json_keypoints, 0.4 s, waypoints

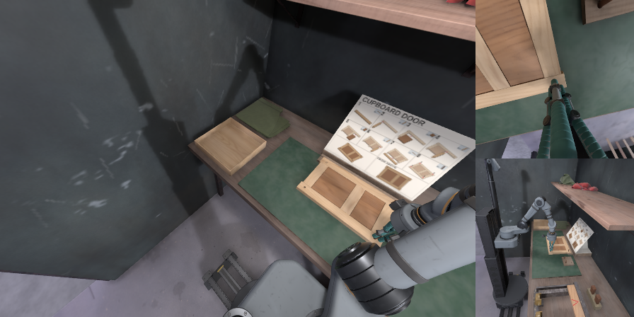R 487 -38 882, 1 0 -100, 48 -88 0, 8. Base. Camera -9 221 1590, 43 43 -80, 71 -71 0
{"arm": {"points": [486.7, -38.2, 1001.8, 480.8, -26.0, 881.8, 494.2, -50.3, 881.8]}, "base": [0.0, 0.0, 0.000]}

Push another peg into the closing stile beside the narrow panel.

{"arm": {"points": [486.6, -37.6, 983.1, 482.2, -28.8, 863.1, 491.9, -46.3, 863.1]}}
